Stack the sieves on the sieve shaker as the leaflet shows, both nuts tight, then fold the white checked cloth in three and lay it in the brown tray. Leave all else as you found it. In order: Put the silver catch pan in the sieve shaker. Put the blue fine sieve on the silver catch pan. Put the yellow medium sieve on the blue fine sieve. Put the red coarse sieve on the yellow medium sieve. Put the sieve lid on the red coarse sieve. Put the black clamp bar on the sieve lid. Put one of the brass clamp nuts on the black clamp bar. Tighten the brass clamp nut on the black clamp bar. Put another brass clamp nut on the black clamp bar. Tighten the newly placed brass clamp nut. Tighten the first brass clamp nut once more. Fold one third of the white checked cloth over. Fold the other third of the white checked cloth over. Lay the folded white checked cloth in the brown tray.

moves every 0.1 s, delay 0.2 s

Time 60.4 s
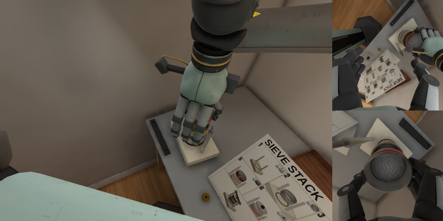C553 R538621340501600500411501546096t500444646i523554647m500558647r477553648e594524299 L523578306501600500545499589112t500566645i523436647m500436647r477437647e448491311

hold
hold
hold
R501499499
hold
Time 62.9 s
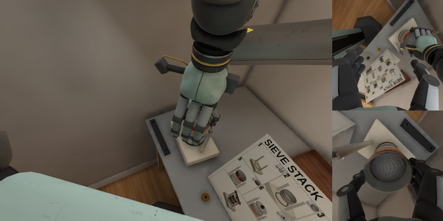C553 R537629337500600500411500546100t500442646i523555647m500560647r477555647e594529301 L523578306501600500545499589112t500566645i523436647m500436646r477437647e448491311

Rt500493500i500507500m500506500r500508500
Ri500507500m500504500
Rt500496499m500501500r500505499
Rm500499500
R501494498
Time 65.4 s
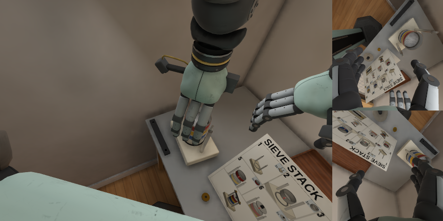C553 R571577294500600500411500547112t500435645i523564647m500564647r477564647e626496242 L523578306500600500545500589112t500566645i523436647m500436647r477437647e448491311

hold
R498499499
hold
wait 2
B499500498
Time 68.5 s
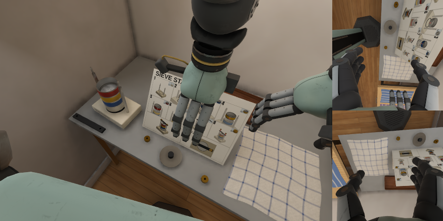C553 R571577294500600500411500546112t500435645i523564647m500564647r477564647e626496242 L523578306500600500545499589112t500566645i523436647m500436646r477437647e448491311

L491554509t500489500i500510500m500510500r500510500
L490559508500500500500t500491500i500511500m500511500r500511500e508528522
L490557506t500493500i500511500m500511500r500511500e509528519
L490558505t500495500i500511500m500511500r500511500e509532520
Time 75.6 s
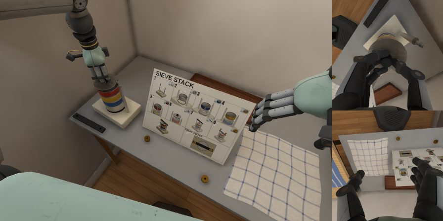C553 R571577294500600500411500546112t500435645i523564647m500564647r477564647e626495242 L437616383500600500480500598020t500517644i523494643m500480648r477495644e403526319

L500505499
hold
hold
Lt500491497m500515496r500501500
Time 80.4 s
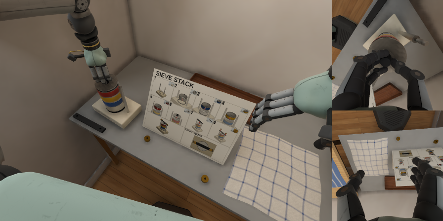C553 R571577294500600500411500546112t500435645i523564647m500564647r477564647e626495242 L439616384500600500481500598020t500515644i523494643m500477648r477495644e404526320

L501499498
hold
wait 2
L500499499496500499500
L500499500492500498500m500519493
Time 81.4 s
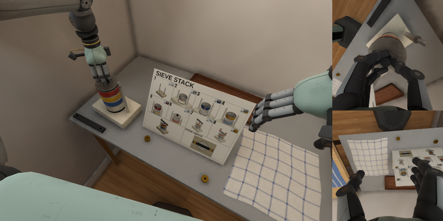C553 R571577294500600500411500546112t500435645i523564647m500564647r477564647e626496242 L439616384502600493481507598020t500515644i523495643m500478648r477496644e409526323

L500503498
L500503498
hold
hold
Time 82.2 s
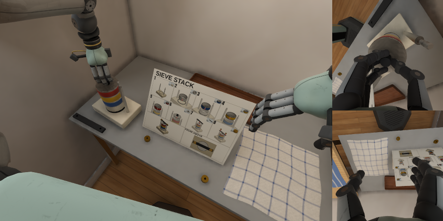C553 R571577294500600500411500546112t500435645i523564647m500564647r477564647e626495242 L439618384502599488481512597020t500515644i523495643m500478648r477496644e411528325

L500500499
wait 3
Lt500495498m500510497
L500499498t500501500m500501500
L500498499i500499500m500499500r500499500
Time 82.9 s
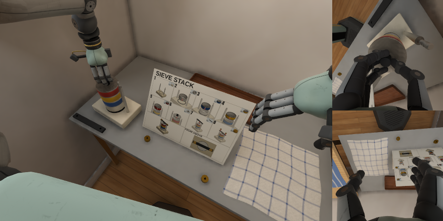C553 R571577294500600500411500546112t500435645i523564647m500564647r477564647e626496242 L439619384502599488481512597020t500515644i523495643m500477648r477496644e411528325

L500498499501500500500t500501500
L500497498506500501500t500501500i500498500m500500499r500498500
L501496497511500502500t500501500i500498500m500499500r500498500
L501496497509500501500t500505500i500494501m500496500r500494501
Lt500509500i500485502m500494499r500485502
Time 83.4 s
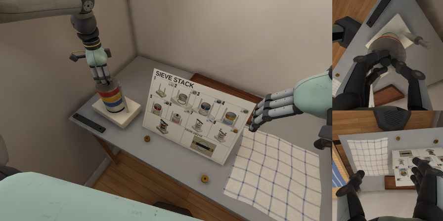C553 R571577294500600500411500546112t500435645i523564647m500564647r477564647e626495242 L438618384501600494481506598024t500517644i523494643m500475648r477494644e409527323

Lt500512501i500482503m500493499r500481503
Lt500509501i500485502m500496499
Lm500499500r500491501
Lm500502499
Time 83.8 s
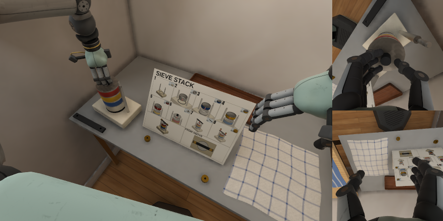C553 R571577294500600500411500546112t500435645i523564647m500564647r477564647e626496242 L439618384500600500481500598039t500526644i523479646m500469647r477479646e405527321

L498493497500501500500t500503500i500496500m500500499r500496500e501496499
L495484495501503500500t500504500i500495500m500499500r500495500e499489495
L489484491501506500500m500499500e492491491
L479494485500511500500
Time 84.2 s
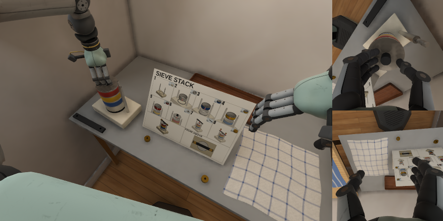C553 R571577294500600500411500546112t500435645i523564647m500564647r477564647e626495242 L438617384500600499481501598042t500529645i523473646m500470646r477473647e404526320

L470505479500517500500
L463510475500521500500
L461515473500522500500
L461519472500522500500
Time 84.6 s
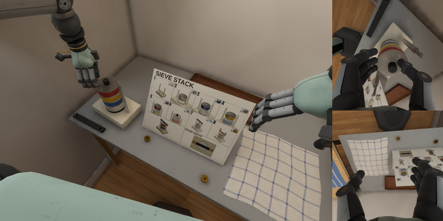C553 R571577294500600500411500546112t500435645i523564647m500564647r477564647e626496242 L428615377501600500502500600046t500533645i523469646m500469646r477469647e396525314

L465525475500520500500
L469533478500518500500e477526481
L475543482500515501500e482533487
L482551486500510501500e489535494
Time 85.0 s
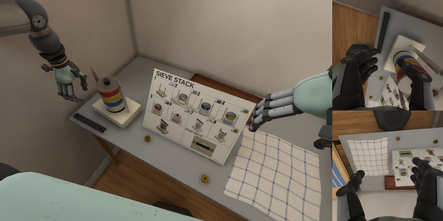C553 R571577294500600500411500546112t500435645i523564647m500564647r477564647e626496243 L413623367501600500530500596046t500533645i523469646m500469646r477469647e383532303

L489555492500506501500e496530501
L495555496e502525507
Re499500501 L499548497e504521508
L501538498501500500500e504517508
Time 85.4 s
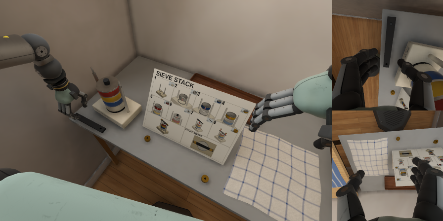C553 R571577294500600500411500546112t500435645i523564647m500564647r477564647e627496243 L405645362500600499546501589046t500533645i523469646m500469646r477469647e378546299

L501522499e504511505
L500508499
L501500499
hold
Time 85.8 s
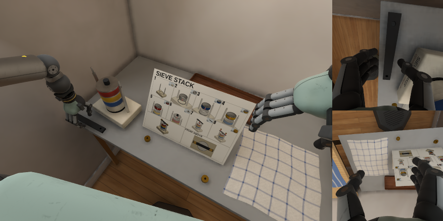C553 R571577294500600500411500546112t500435645i523564647m500564647r477564647e626495242 L405662361500600499546501589046t500533645i523469646m500469646r477469647e379553302

hold
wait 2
L501498500
hold
hold
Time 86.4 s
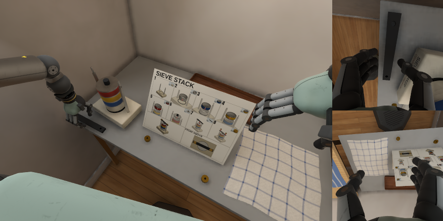C553 R571577294500600500411500546112t500435645i523564647m500564647r477564647e626495243 L405663361500600500546500589046t500533645i523469646m500469646r477469647e379554302

L501499499
hold
L501501499t500499500i500501500m500501500r500501500
L501508500501501500500t500497500r500502500
L501517501501502500500t500499500
L501520500500502500500t500496500i500504500m500504500r500505500
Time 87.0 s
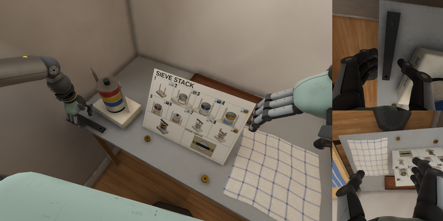C553 R571577294500600500411500546112t500435645i523564647m500564647r477564647e626495243 L405663362500600500546500589045t500532645i523469646m500469646r477469647e379554302

L501517500t500493500i500507500m500507500r500507500
L500509499t500490500i500510500m500510500r500510500
Lt500489500i500511500m500511500r500511500
L500504498t500495499i500502500m500502500r500503500
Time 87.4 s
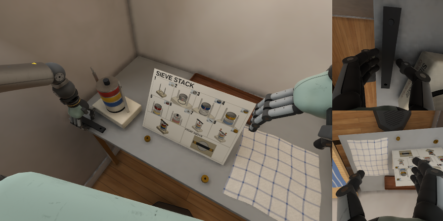C553 R571577294500600500411500546112t500435645i523564647m500564647r477564647e626495242 L405670362500600500548500588039t500529645i523472646m500473646r477473647e381556305

Lt500487495i500505498m500505498r500506498
Lt500480492i500508497m500509497r500509497
Lt500480492i500510497m500510497r500511497
Lt500482493m500510497
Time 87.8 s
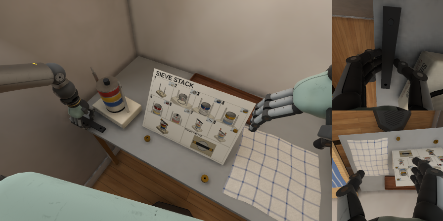C552 R571577295500600500411500546112t500435645i523564647m500564647r477564647e626496243 L405671363500600500548500588024t500521644i523479646m500480646r477480646e381557306

Lr500511497
L500500499
L500488499
L500472499
L500453499501500500500
L501441498
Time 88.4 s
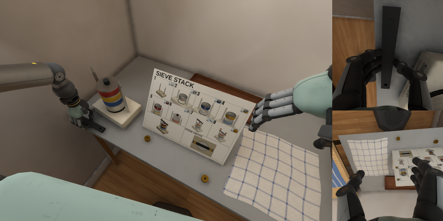C552 R571577295500600500411500546112t500435645i523564647m500564647r477564647e626495243 L405670362500600499548500588023t500520644i523480646m500480646r477480646e381556305

L504437500
L507436503e500482498
L512439507499501500500e506478506
L518441512499502500500e513469513
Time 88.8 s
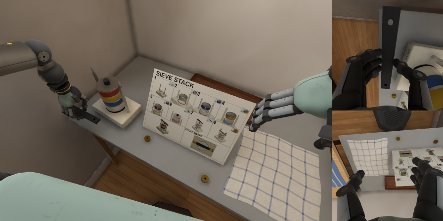C552 R571577294500600500411500546112t500435645i523564647m500564647r477564647e626495243 L405646363500600501548499588023t500520644i523480646m500480646r477480646e377550299

L525444517e521462520
L530449520500502501500e528459523
L535453524500503500500e534460525
L538457527500503500500e540464527
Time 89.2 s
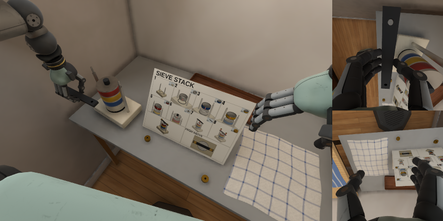C553 R571577294500600500411500546112t500435645i523564647m500564647r477564647e626495242 L412621368501600500549499587023t500520644i523480646m500480646r477480646e381538302

L540461528500503500500e546464526
L539466527500502500500e550466523
L537476526500502500500e549475521
L532490522500502500500e541489519
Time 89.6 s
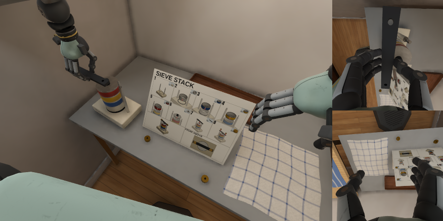C553 R571577294500600500411500546112t500435645i523564647m500564647r477564647e626495243 L426604378500600500553500585023t500520644i523480646m500480646r477480646e397521313

L520508514
L507520505501501500500
L500517500
hold
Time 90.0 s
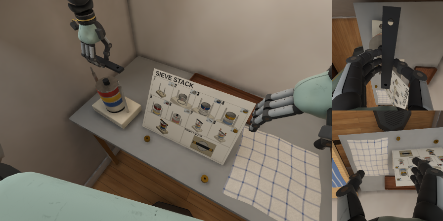C553 R571577294500600500411500546112t500435645i523564647m500564647r477564647e626495242 L441598389500600500555500583023t500520644i523480646m500480646r477480646e413515320

hold
L501498498
hold
hold
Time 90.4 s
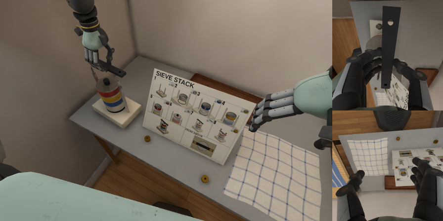C553 R571577294500600500411500546112t500435645i523564647m500564647r477564647e626495242 L441603389500600500556500583023t500520644i523480646m500480646r477480646e413517321

hold
L499499498
hold
L500499498
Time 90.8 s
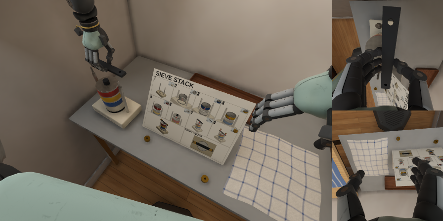C553 R571577294500600500411500546112t500435645i523564647m500564647r477564647e626495242 L441602389500600500556500583023t500520644i523480646m500480646r477480646e413517321

hold
hold
L497501487
L493504477499501500500
L494508481
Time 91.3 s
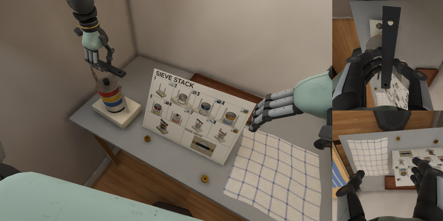C553 R571577294500600500411500546112t500435645i523564647m500564647r477564647e626495242 L441603389500600501556500583023t500520644i523480646m500480646r477480646e412517321

L498510491
L500507497
L501502499
hold
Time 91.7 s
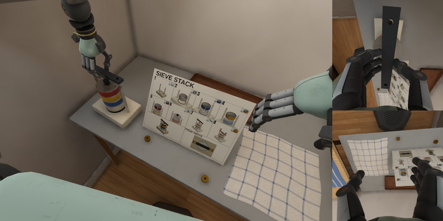C552 R571577294500600500411500546112t500435645i523564647m500564647r477564647e626495243 L439606383500600500556500583023t500520644i523480646m500480646r477480646e406519318

hold
hold
hold
L500507499
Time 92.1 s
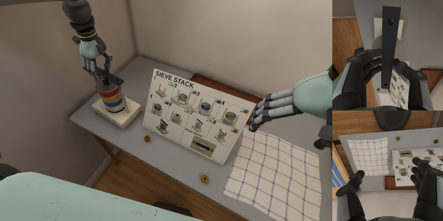C553 R571577294500600500411500546112t500435645i523564647m500564647r477564647e626495242 L439607382500600499556500583023t500520644i523480646m500480646r477480646e406519318

L500514499
L500516499
L500513499
L500508498
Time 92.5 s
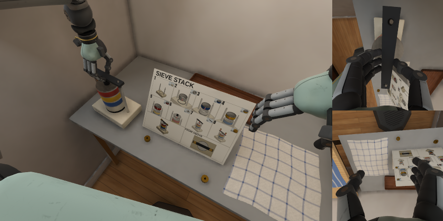C553 R571577294500600500411500546112t500435645i523564647m500564647r477564647e626495242 L439610383500600499556501583023t500520644i523480646m500480646r477480646e405521319

hold
hold
hold
Lt500485495i500505498r500506498
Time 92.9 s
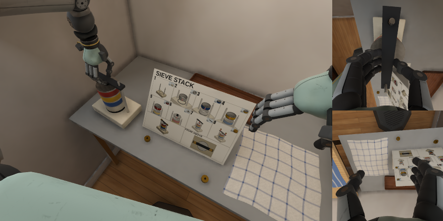C553 R571577294500600500411500546112t500435645i523564647m500564647r477564647e626495242 L439614383500600500556500583023t500520644i523480646m500480646r477480646e405523319

Lt500492499i500497502m500502501r500498502
Lt500515507i500466505m500481506r500467505
Lt500540506i500437496m500465505r500439497
Lt500551501i500430483m500452499r500429483
Lt500543495i500450479m500463495r500449479
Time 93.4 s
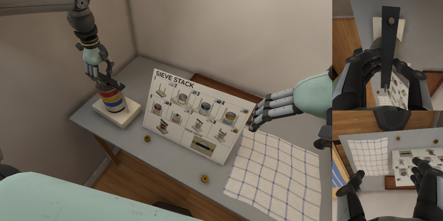C553 R571577294500600500411500546112t500435645i523564647m500564647r477564647e626495242 L439614383500600500556500583024t500520645i523477647m500478647r477478647e405523319

Lt500524494
Lt500512496i500490492r500489491
Lt500507498
L501496499t500502499m500501500
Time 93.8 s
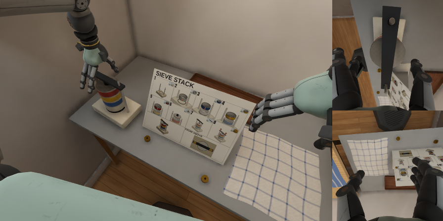C553 R571577294500600500411500546112t500435645i523564647m500564647r477564647e626495242 L439614383500600499556500583123t500570647i523401632m500429648r477402633e405523319

L503484498501498500500t500496499m500505500
L508473497501496500500t500492499m500508500
L521475492500491500500t500490499m500510500e511487501
L535484489499485500500t500490499m500510499e516490505
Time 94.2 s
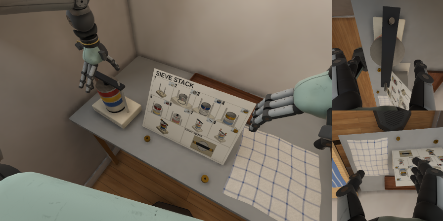C553 R571577294500600500411500546112t500435645i523564647m500564647r477564647e626495242 L440612382500600500555500583126t500573646i523400632m500429647r477398629e405522319

L545493486499480500500t500491500m500511500e519496509
L551500484500477500500t500493500m500511500
L549507481500475500500t500494500m500511500
L543515477499474500500t500494500m500511500
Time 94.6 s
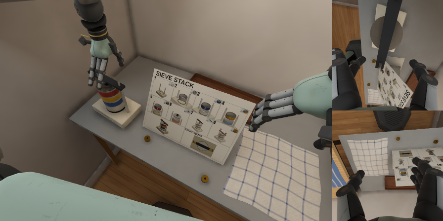C553 R571577294500600500411500546112t500435645i523564647m500564647r477564647e626495243 L453605379500600500537500593101t500561645i523401632m500442647r477398629e410518320

L533525474500474500500t500493500m500511500
L526533471500473499500t500492500m500511500
L516539470500474499500t500491500m500511500e500520508
L511544469500475499500t500491500m500505500
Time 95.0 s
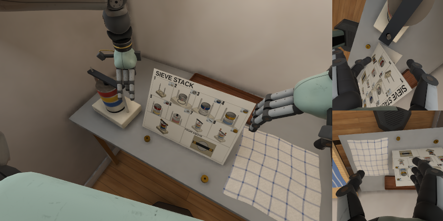C553 R571577294500600500411500546112t500435645i523564647m500564647r477564647e626495242 L470610371499600500504500600084t500555645i523401632m500454647r477398629e416522325

L508544470500477500500t500491500m500504500
L507544470499476500500t500491500
L507544471500476499500t500492500m500502500
L507544471500477499500t500500499m500504499e506527507
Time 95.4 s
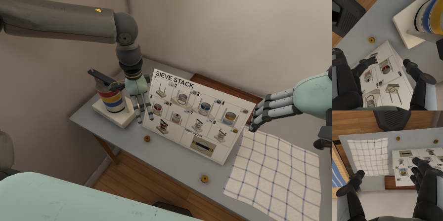C553 R571577294500600500411500546112t500435645i523564647m500564647r477564647e626496242 L478630357499600500463500593063t500545646i523401632m500464647r477398629e415532328

L507543471500478500500t500493498i500499499m500514497r500502502e508525507
L507542472500479500500t500498499i500497497m500501500r500499500
L505536481500485500500t500497500m500501500
L502528491500493500500t500498500m500493501
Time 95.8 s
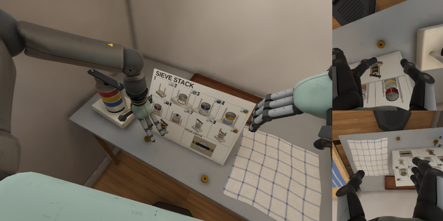C553 R571577294500600500411500546112t500435645i523564647m500564647r477564647e626496242 L481648346500600500436500577055t500540645i523401632m500467646r477398629e417543331

L500517496500498500500i500497498
hold
Li500496496
Li500498498
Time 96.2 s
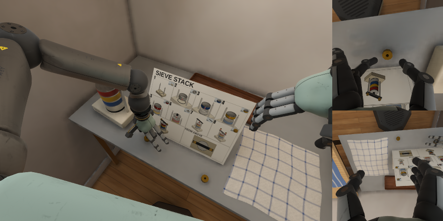C553 R571577294500600500411500546112t500435645i523564647m500564647r477564647e626495242 L482662339499600500423500564051t500536644i523401632m500468646r477397629e420551333

hold
hold
L500505499500490499500t500497500m500503500
L500511499500481499500t500494500m500506500
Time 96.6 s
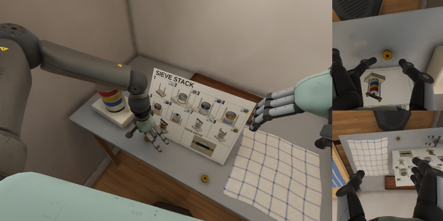C553 R571577294500600500411500546112t500435645i523564647m500564647r477564647e626495242 L482662339500600500423500564052t500536644i523398629m500466646r477397629e420551333

L500518498500483500500t500491500m500509500
L500520499500490500500t500489500m500511500e507511502
L500513499500495500500t500489500m500510500e504508501
L500504499t500496500i500501501m500506499r500502501e501504500
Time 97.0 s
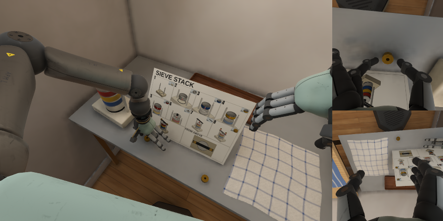C553 R571577294500600500411500546112t500435645i523564647m500564647r477564647e626495242 L483667339500600500412500548042t500531645i523398629m500472646r477397629e420556333

Lt500491498i500505504m500513496r500504504e500502500
Lt500486495i500506505m500521491r500506505
Lt500484495i500506505m500521492r500506505
Li500506505r500506505
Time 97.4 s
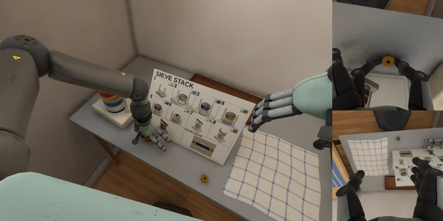C552 R571578294500600500411500546112t500435645i523564647m500564647r477564647e626495243 L483671339500600500410500544025t500524644i523400632m500481645r477399631e421558334

Li500507505r500506505
Li500507505r500507505
L500499498t500484495i500507504r500506504
L500486498i500507504m500520492
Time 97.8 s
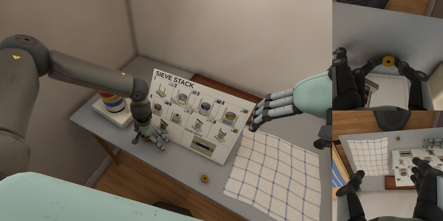C553 R571577294500600500411500546112t500435645i523564647m500564647r477564647e626495243 L483671339500600500410500544024t500523644i523408638m500482645r477406637e421558333

L499468499t500487496i500507504m500517493r500504503
L498450499500499499500t500493498i500507504m500511496r500505503
L495441499500496500500m500509497r500503502e485467493
L489439501500491500500t500492498m500512496r500500499e481465489
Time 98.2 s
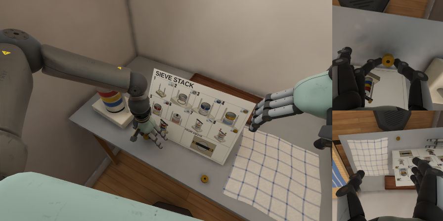C553 R571577294500600500411500546112t500435645i523564647m500564647r477564647e626495242 L482662339500600500410500544023t500523644i523416642m500481646r477412641e419554332

L483442502499486500500t500490497m500515495r500500499e478466485
L476448502499481500500t500488496m500517493r500501500e476466481
L471456503499476501500t500487496m500520493r500505502e476466479
L467463504499473501500t500485495m500522491r500506503e475474477
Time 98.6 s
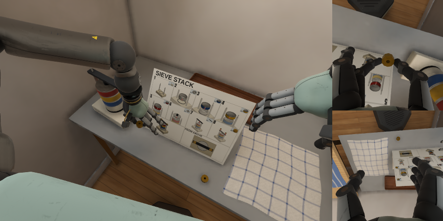C553 R571577294500600500411500546112t500435645i523564647m500564647r477564647e626495242 L477636340501600500404501528024t500523644i523420645m500481646r477415642e410539328

L464469505500471501500r500506503e472487476
L462472504500469500500t500485495m500522491e472489473
L462473504499469500500e475489473
L462473505499469501500e478489474
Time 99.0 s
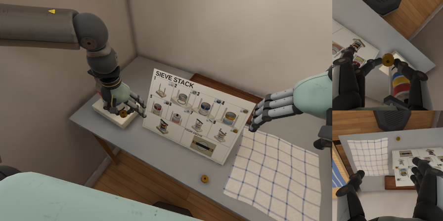C553 R571577294500600500411500546112t500435645i523564647m500564647r477564647e626495243 L462621342501600500401501487023t500522644i523420645m500481646r477421645e398529317

L464474506500469501500e482492477
L465475509500468501500e484496480
L466477512500468501500e489495484
L468480517499468501500e496488488
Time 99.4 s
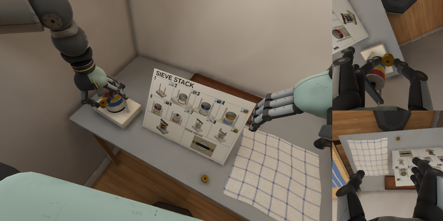C553 R571577294500600500411500546112t500435645i523564647m500564647r477564647e626496243 L445609345501600500419501442023t500522644i523420645m500481646r477422645e387525304

L471482523499467500500e501486493
L475486528500467501500e507488501
L477489532500466501500e511490508
L480492536500467501500e516492515
